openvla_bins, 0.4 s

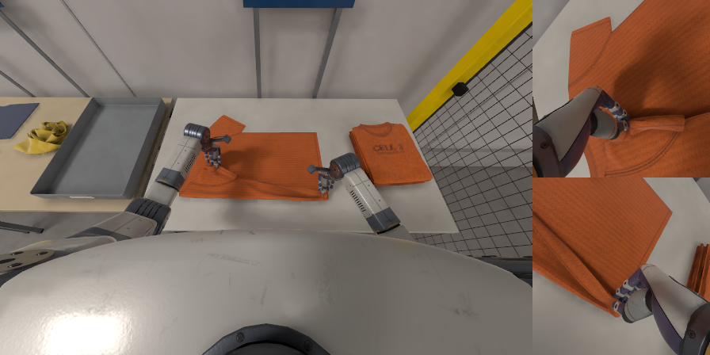R 243 53 781, 1 80 60, 0 -60 80, 0, tips 15 31 124, 21 46 124, 3 46 125, -12 47 122, -28 49 109. L -231 -63 840, 0 80 61, -1 61 -80, 0, tips 15 -37 125, 22 -50 126, 8 -50 126, -12 -47 122, -28 -50 109. Base. Head 0 63. Camera 1578, 0 -45 -89

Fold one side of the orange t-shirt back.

128 125 130 128 128 128 1 128 128 128 128 128 128 128 128 128 128 128 128 128 128 128 127 127 128 126 126 129 0 128 128 128 128 128 128 128 128 128 128 128 128 128 128 128 128 128 128 128 128
